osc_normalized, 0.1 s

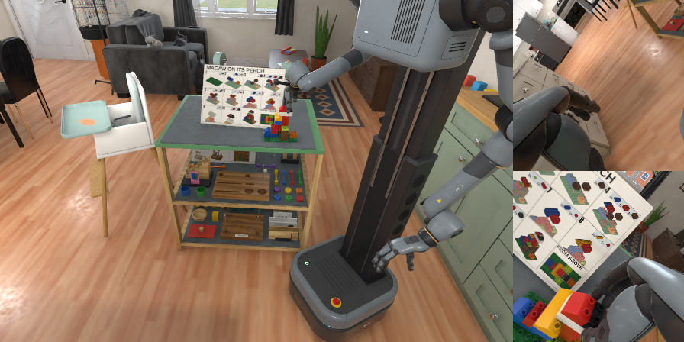R 117 -470 966, 1 0 -100, -45 -89 -1, 38, tips 17 19 124, 26 74 125, 6 74 125, -13 40 67. L 112 261 684, 20 14 -97, -85 52 -9, 96, tips 17 13 122, 29 -106 123, 6 -107 125, -18 -107 121. Base. Camera 822 603 1520, -37 -72 -59, -90 44 2

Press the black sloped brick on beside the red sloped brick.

[0.000, 0.000, 0.000, 0.000, 0.000, 0.000, 0.21, 0.000, 0.000, 0.000, 0.000, 0.000, 0.000, 0.000, 0.000, 0.000, 0.000, 0.000, 0.000, 0.000, 0.000, 0.000, 0.000, 0.000, 0.000, -1.00, 0.000, 0.000, 0.000, 0.000, 0.000, 0.000, 0.000, 0.000, 0.000, 0.000, 0.000, 0.000, 0.000, 0.000, 0.000]
